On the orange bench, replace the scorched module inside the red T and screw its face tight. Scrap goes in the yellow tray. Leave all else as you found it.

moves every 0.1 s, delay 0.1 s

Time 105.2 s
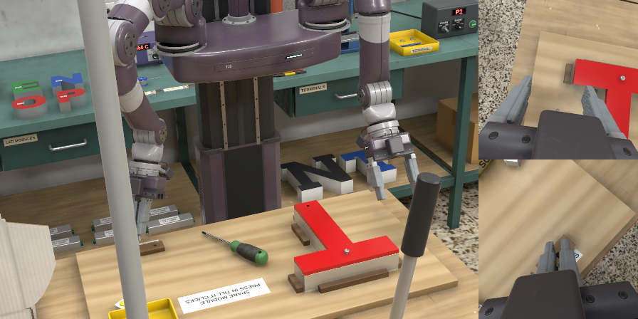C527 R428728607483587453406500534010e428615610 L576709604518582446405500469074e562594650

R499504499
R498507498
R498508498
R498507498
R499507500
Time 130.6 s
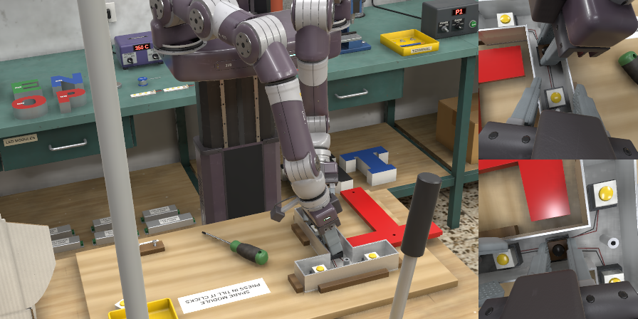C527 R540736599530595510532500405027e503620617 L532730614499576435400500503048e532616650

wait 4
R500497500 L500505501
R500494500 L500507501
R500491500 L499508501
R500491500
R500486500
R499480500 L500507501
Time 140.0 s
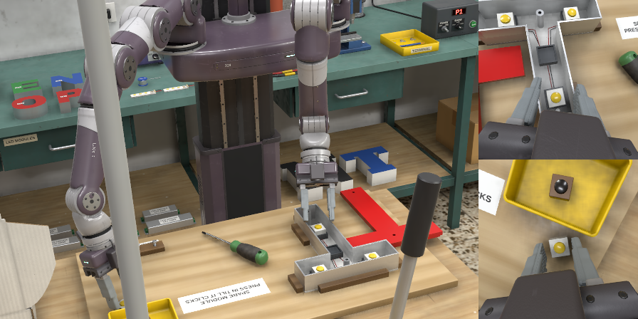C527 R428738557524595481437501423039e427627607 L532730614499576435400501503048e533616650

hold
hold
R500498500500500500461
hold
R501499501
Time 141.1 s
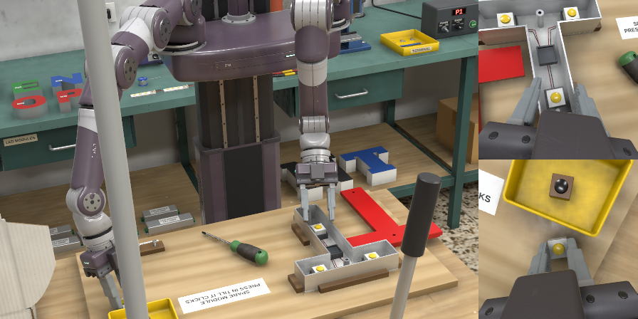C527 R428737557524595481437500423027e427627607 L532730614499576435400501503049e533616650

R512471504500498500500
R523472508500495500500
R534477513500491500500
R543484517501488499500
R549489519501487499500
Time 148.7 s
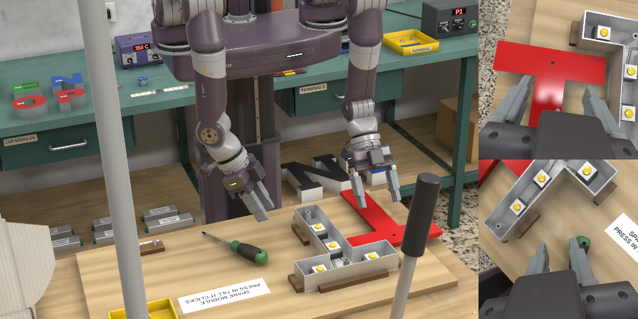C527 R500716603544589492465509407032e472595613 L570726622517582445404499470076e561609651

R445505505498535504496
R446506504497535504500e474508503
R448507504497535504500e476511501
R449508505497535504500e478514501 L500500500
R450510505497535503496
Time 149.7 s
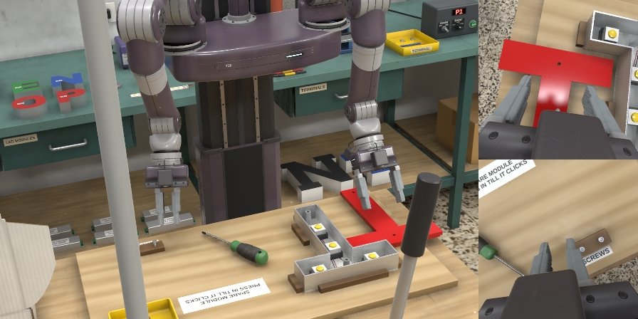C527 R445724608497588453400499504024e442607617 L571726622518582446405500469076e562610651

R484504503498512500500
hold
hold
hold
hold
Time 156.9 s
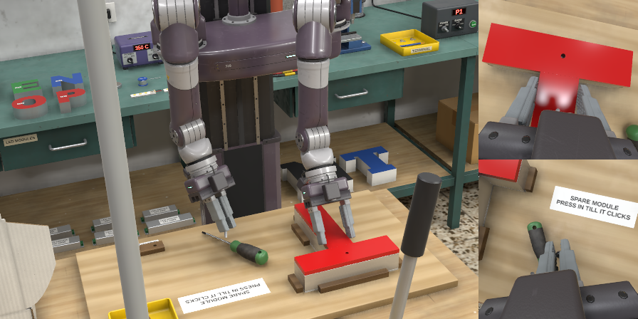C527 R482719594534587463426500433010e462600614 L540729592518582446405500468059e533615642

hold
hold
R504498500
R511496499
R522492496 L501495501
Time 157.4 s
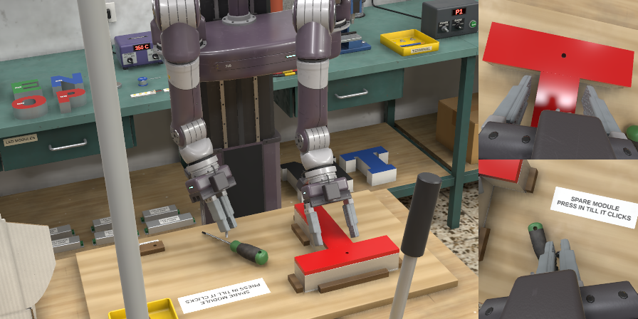C527 R483719593534587463426500433010e462600614 L540730592518582446405500468076e533615642

R534488494 L501488501
R544486492 L504479502
R549487491 L509471504
R552489490 L519468508500500499500
R552491490 L530471511
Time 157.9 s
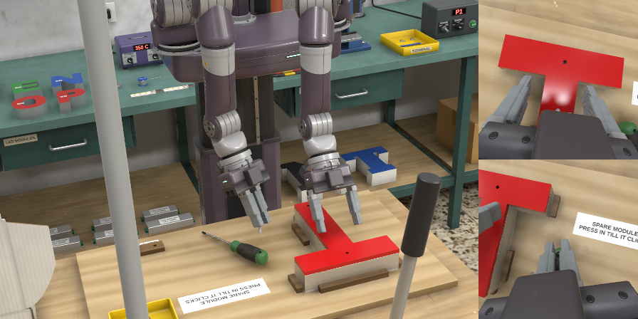C527 R504714589533587463426500433010e479595618 L543720593518582446405500468076e534607643

R552494489499500500500 L539477514500500499500
R552497489 L544482515
R552500489 L545487516
R551502490 L545492517
R545506491 L540495515500500500500
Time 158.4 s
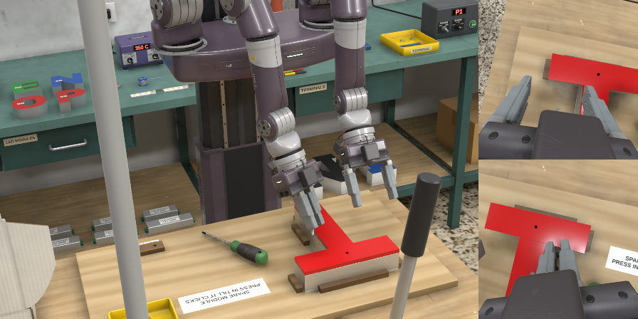C527 R535713582533587463426500433010e499599624 L567710601519582446405501468076e554595649

R536511493 L530498511
R523513495 L517500508
R509511498 L506500504500499500500
R501507500
R498503500
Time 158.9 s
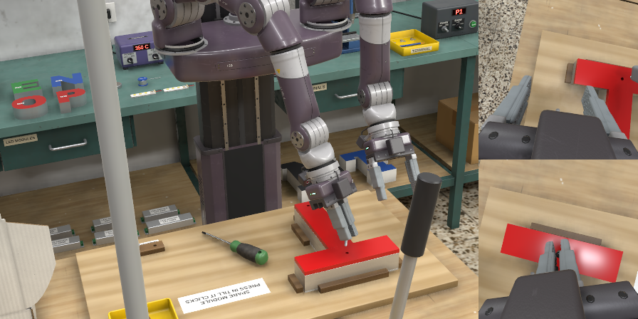C527 R547718579533587463426500433010e504607625 L577710604518582446405500468076e561594651

hold
hold
hold
hold
hold
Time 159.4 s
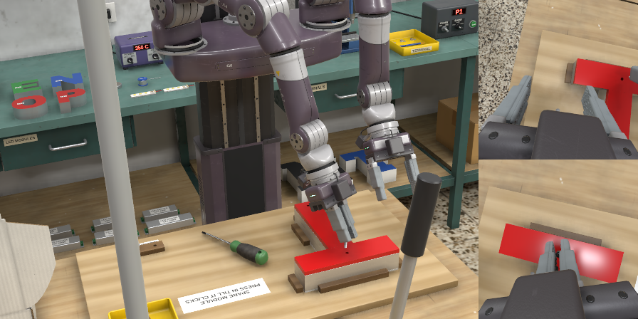C527 R547719579534586462426500433010e504608625 L576710604518582446405500468076e561594651

R498499501 L498498500
hold
hold
hold
R500501502
R501503504
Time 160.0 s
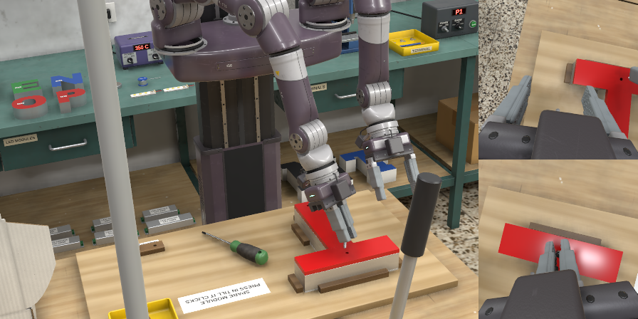C527 R547719579534586462426500433010e504608625 L576709604519582446405500468076e561594651

R501504505
R501504505
hold
hold
hold
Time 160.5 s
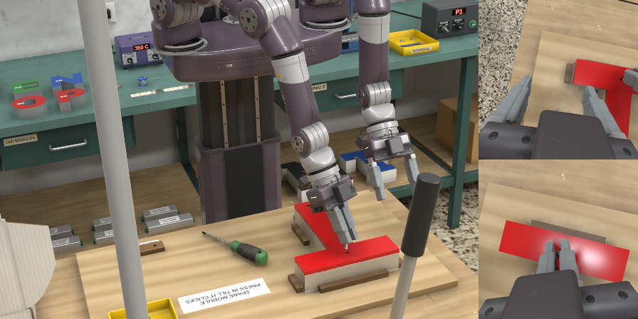C527 R547721581534586463426500433010e505609626 L576709604519582446405500468076e561594651

R499500500
R500500500
R501500500
R501499500
R500499500
hold
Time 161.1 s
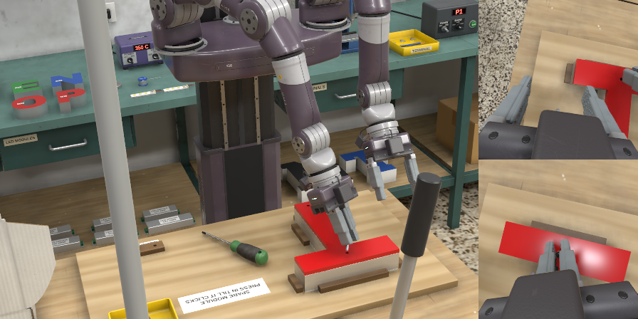C527 R548721580534586463426500433010e505610626 L576709604519582446405500468076e561594651

hold
R499500500
R499502500
R499503501
R499505501
R499507501
R499507501
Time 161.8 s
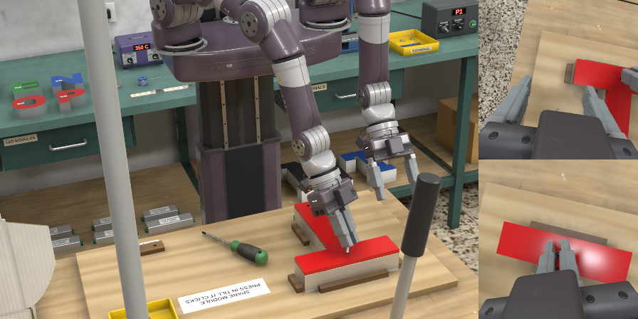C527 R548723580533586463426500433010e505612626 L576709604519582446405500468076e561594651

R499506501
R499505501
hold
R499500501
hold
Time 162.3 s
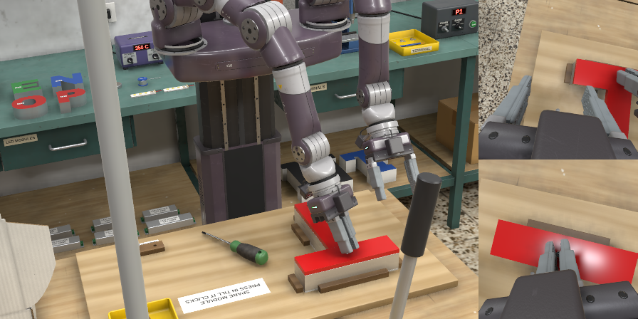C527 R548726580534586462426500433010e505615626 L576709604519582446405500468076e561594651

hold
R500499501500500500514
hold
hold
hold
R499496501
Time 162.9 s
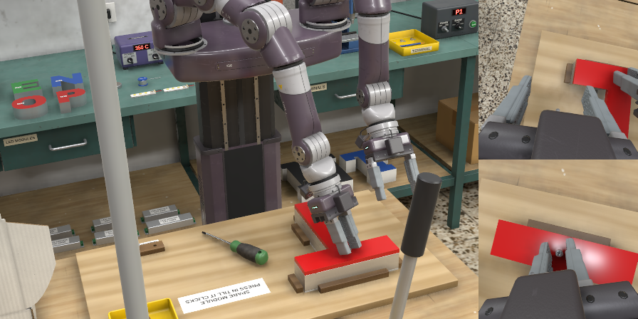C527 R548726580534586463426500433024e506615626 L576709604519582446405500468076e561594651

R498490501
R494484501
R487479503500502500500
R475480506500504500500
R462485508500505500500
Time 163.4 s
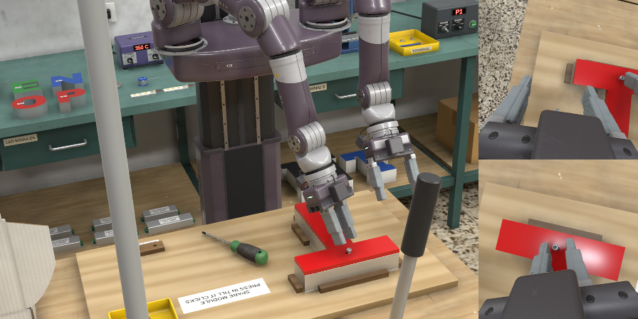C527 R544719581533586462424500435024e504609626 L576709604518582446405500468076e561594651

R453491510500506500500
R448496511501508500500
R446498511501509501500
R445499511500510501500
R445499512500511500500
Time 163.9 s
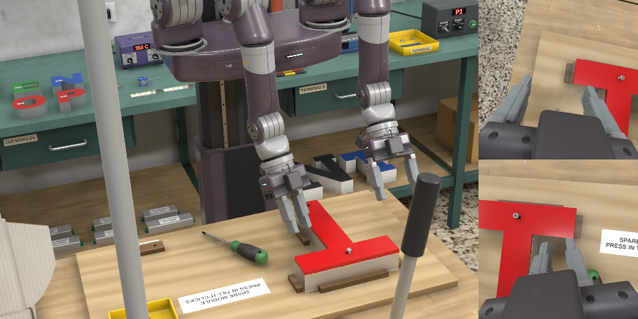C527 R519716586528587458416500445024e494599623 L576709604518582446405500468076e561594651

R445500512500511500500
R445502512500512501500
R445503512500513501500 L499499501
R445503511500514501500
R445504512500515501500
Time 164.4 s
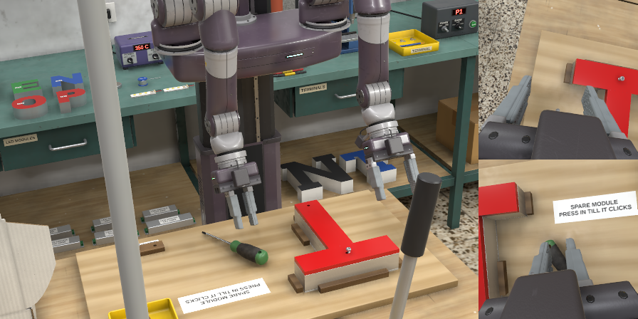C527 R490717592518587454407500464024e480597620 L576709604518582446405500468076e561594651

R445505512500516501500
R445505512500517500500e464509491
R444506512500518500500e462511492
R445507512499519501500e460512495
R445508513500519501500
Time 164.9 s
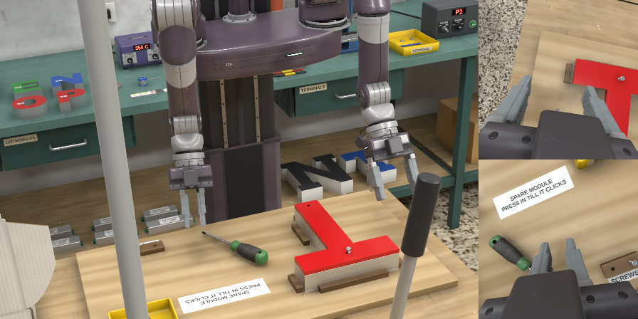C527 R461720598504587451400501493024e460601616 L576709604518582446405500468076e561594650

R445509513500520501500
R447510513500520501500
R450509512500519501500
R458508510500516501500
R471506508500511501500
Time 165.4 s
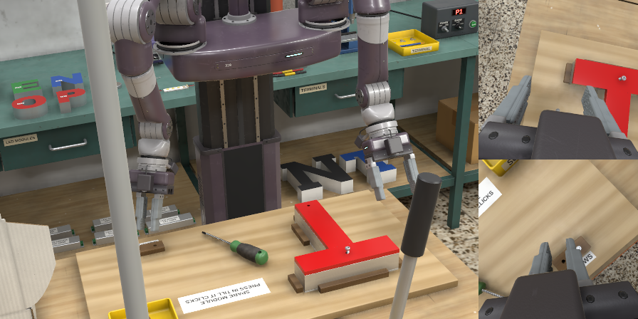C527 R433725604487587452404500527024e438607617 L576709604519582446405500468076e561594651

R483503505500507501500
hold
hold
R501499501500500500500
hold
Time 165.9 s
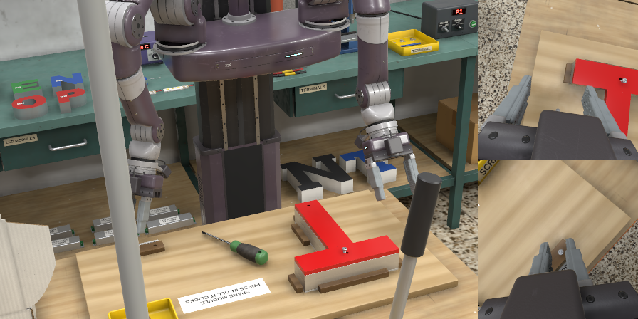C527 R427726605482587454406500535024e431609619 L576709604519582446405500468076e561594651

hold
hold
hold
R501499502
hold
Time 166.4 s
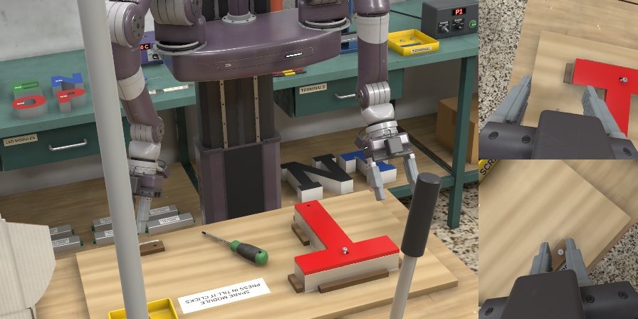C527 R427726605482587454406500535024e431609619 L576709604519582446405500468076e561594651

hold
hold
hold
hold
hold
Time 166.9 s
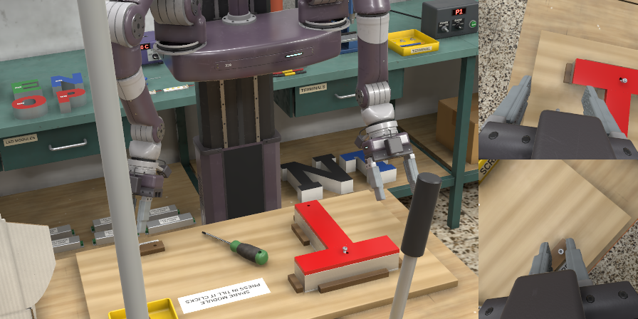C527 R427726605482587454406500535024e431609619 L576709604519582446405500468076e561594651

hold
hold
hold
R500503501
R500508501
R500513501
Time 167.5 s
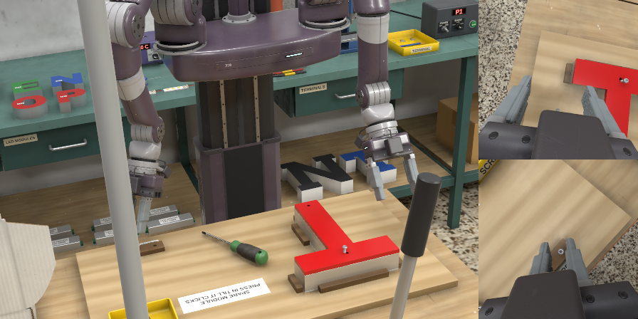C527 R427727605482587454406500535024e431611619 L576709604519582446405500468076e561594651

R501516501
R501515501499499500500
R500513501
R500509501500500500500
R500505501
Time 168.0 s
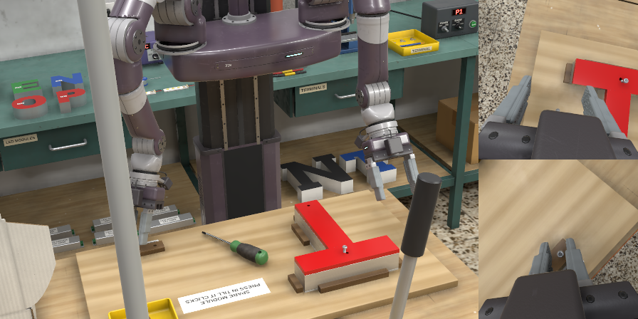C527 R427735605483586453406500534024e431619619 L576709604519582446405500468076e561594651

hold
hold
R501499501500500500476
hold
R500499501
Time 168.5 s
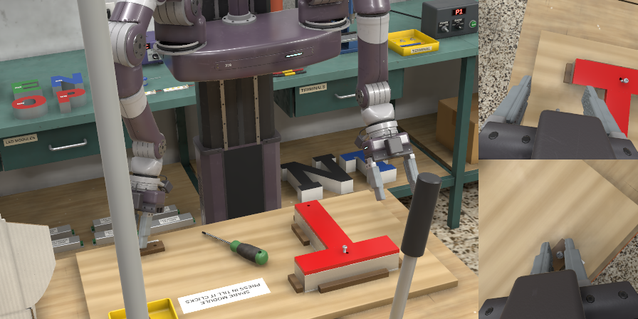C527 R427736605483587453406500534010e431619619 L576709604519582446405500468076e561594651

hold
hold
hold
hold
hold
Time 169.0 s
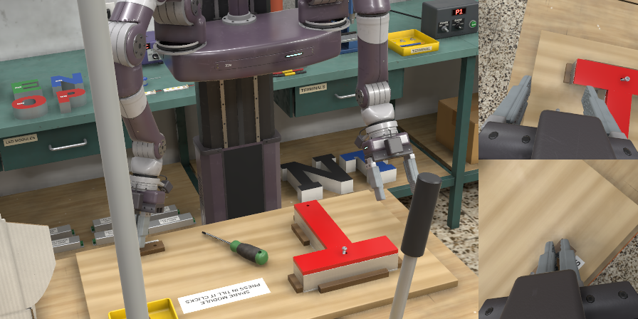C527 R427736605483587453406500534010e431619619 L576709604519582446405500468076e561594651

hold
hold
hold
hold
hold
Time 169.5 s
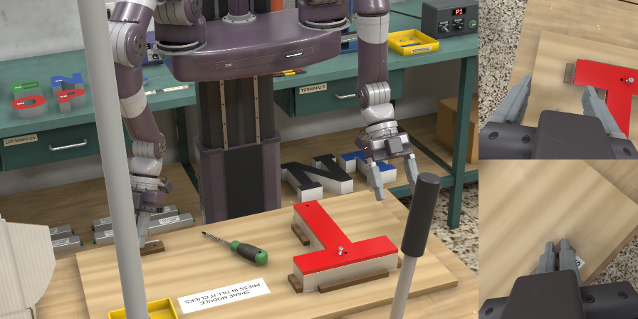C527 R427736605483587453406500534010e431619619 L576709604519582446405500468076e561594651

hold
hold
hold
hold
R500497501
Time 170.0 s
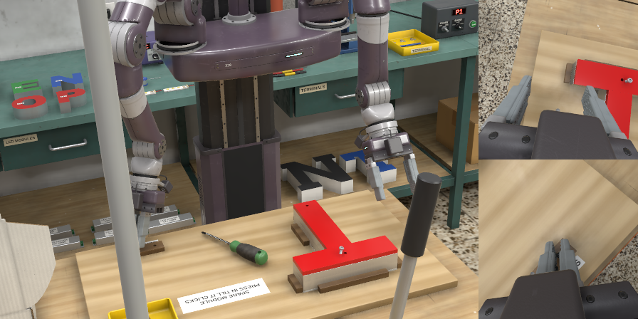C527 R427736605483587453406500534010e431619619 L576709604519582446405500468076e561594651

R500494501
R501487501
R503481502
R510477504500497500500
R520476505500493500500
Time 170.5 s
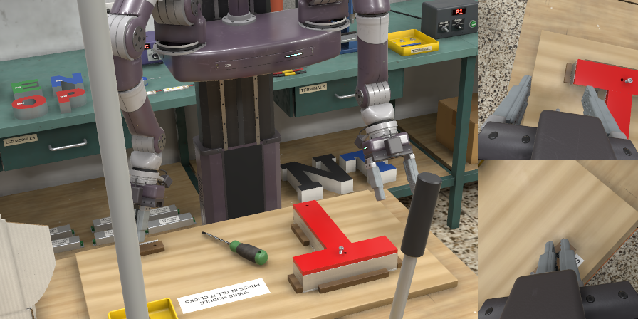C527 R427732605483587453406500534010e431614619 L576709604519582446405500468076e561594651

R533479508499488500500
R545482511499484500500
R551485512500481500500
R554487513500479500500
R555488514500477499500
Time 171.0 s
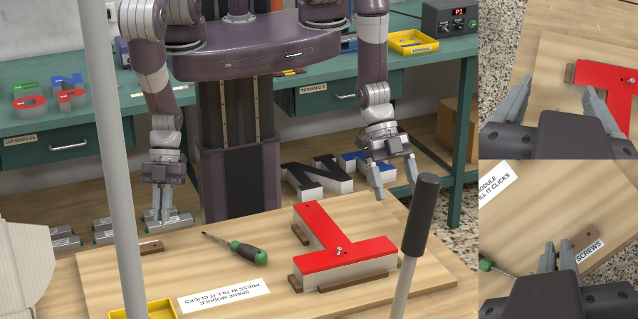C527 R446721609493587450401499512010e446606617 L576709604519582446405500468076e561594650

R555489514500476499500
R555491514500476499500
R555492514500476499500
R556492515500476499500
R556494515500476499500
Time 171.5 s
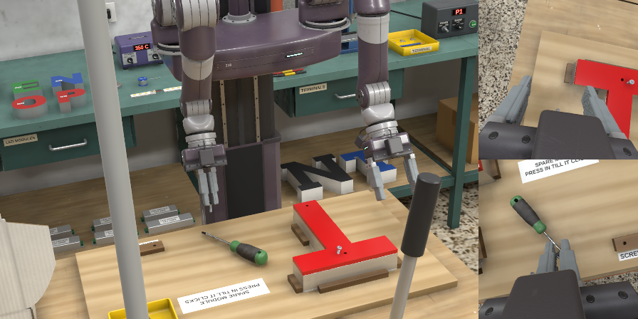C527 R475716616514587452404499471010e473601621 L576709604519582446405500468076e561594651

R555495515500477499500
R555496515500477499500
R555497515500479499500
R555499515501480500500
R554500516501482500500
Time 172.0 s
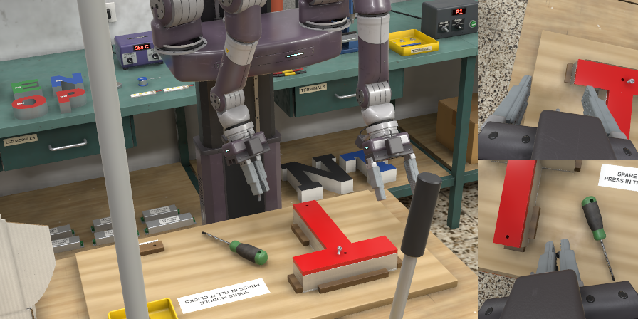C527 R504714623532586461423499436010e496597633 L576709604519582446405500468076e561594651

R552502515500483499500
R543506512500487499500
R532509509501490500500
R518510506501494500500
R507509503
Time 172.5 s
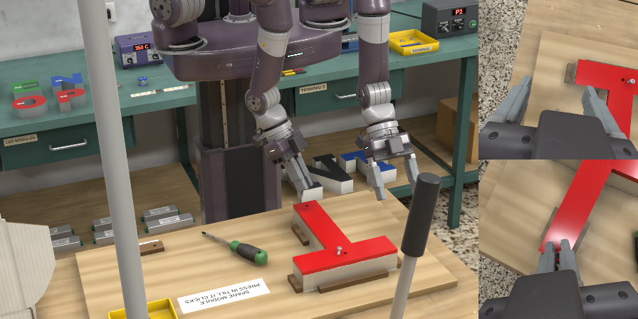C527 R529716630540587471443499418010e509597643 L576709604519582446405500468076e561594651

R502505502
hold
hold
hold
hold
hold
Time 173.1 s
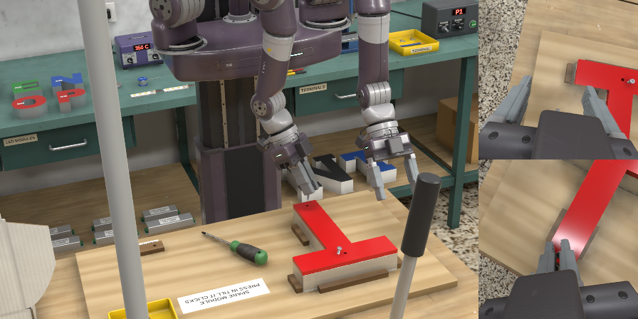C527 R531719631541587472444500417010e510600644 L576709604519582446405500468076e561594651

R498500500
hold
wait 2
R498500501
R498502501
R497504502
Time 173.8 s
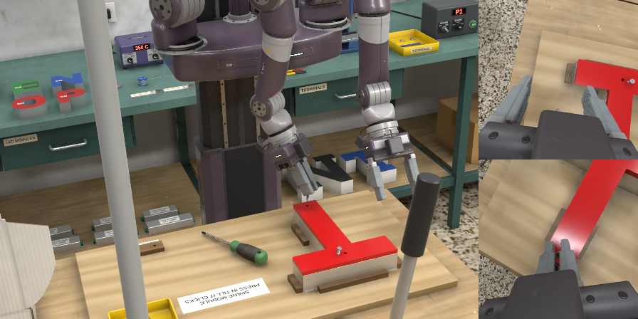C527 R531719630541587472444500417010e510600644 L576709604519582446405500468076e561594651

R497505502
R498505502
R499505501
R499505501
R499506501
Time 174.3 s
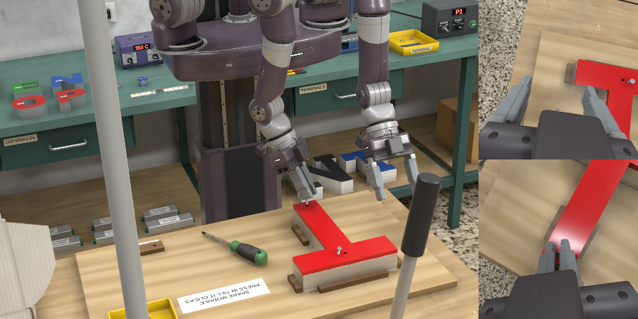C527 R530722631541587472444500417010e510603643 L576709604519582446405500468076e561594651

R499507501
R499507500
R499505500
R501502500
hold
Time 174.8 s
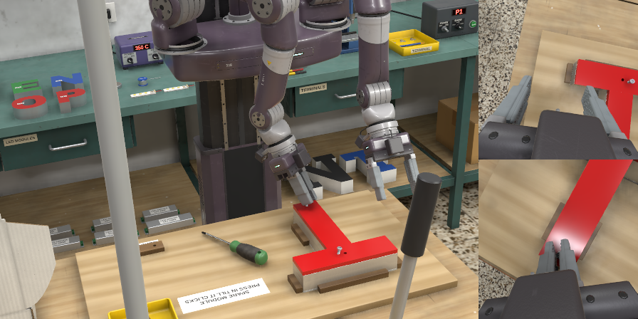C527 R530726631541587472444500417010e511607643 L576709604519582446405500468076e561594651

R501500501
hold
hold
hold
hold
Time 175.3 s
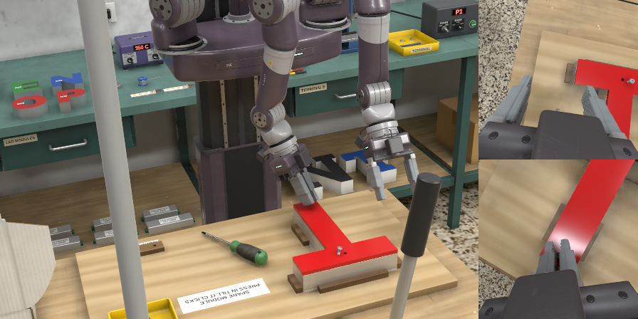C527 R531726631541587472444500417010e511607643 L576709604519582446405500468076e561594651

hold
hold
hold
hold
hold
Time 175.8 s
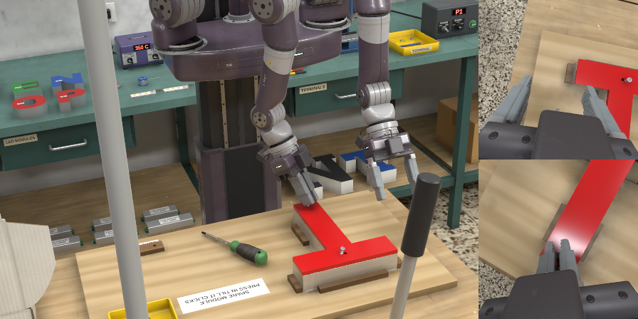C527 R531726631541587472444500417010e511607643 L576709604519582446405500468076e561594651

hold
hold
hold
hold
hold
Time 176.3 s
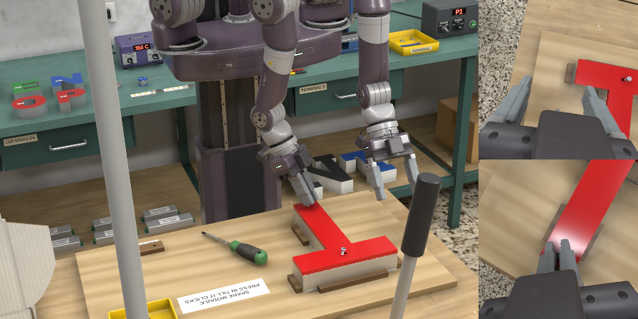C527 R531726631541587472444500417010e511607643 L576709604519582446405500468076e561594651

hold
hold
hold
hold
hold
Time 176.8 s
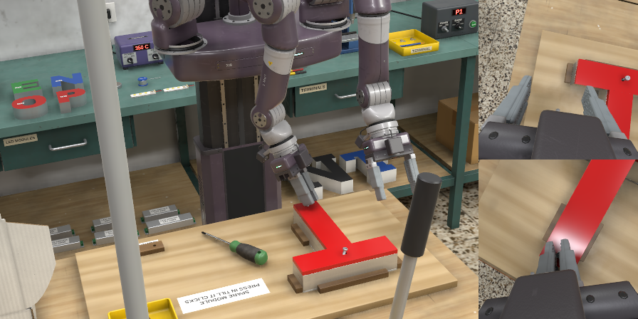C527 R531726631541587472444500417010e511607643 L576709604519582446405500468076e561594651

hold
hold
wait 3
R500499501
hold
R499499500
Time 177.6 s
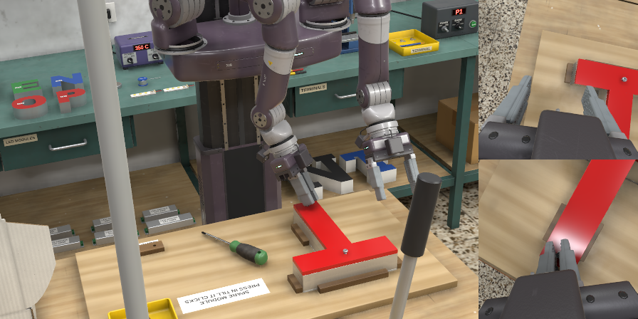C527 R531726631541587472444500417010e511607643 L576709604519582446405500468076e561594651

R498500500
R498501501
hold
R499501501
hold
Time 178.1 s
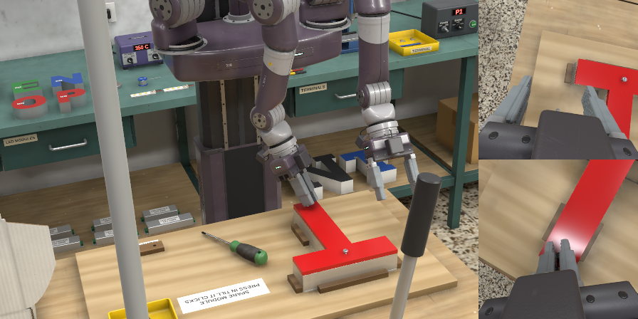C527 R531727631541587472444500417010e511608643 L576709604519582446405500468076e561594651

hold
hold
R499498501500500500513
hold
hold
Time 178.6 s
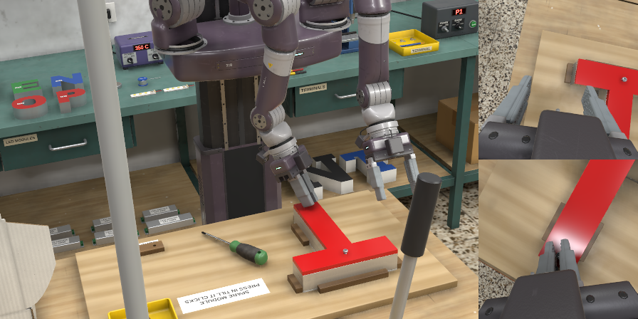C527 R531727631541587472444500417022e511608643 L576709604519582446405500468076e561594651

hold
R499499501
R499493500
R500487499
R501481495499501499500
R503478488500502500500
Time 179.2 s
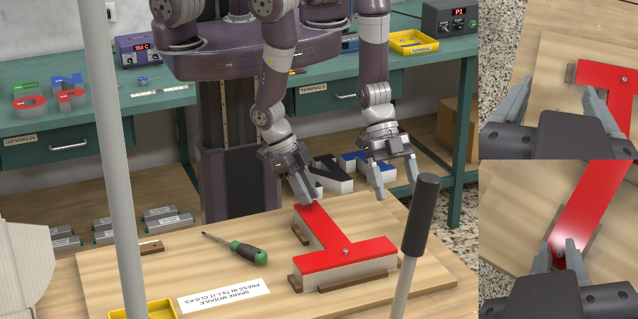C527 R531724630541587472444500417023e511605643 L576709604518582446405500468076e561594651

R508483474500505500500
R513490460500507500500
R516495452500508500500
R516497450500508500500
R516498450499507500500
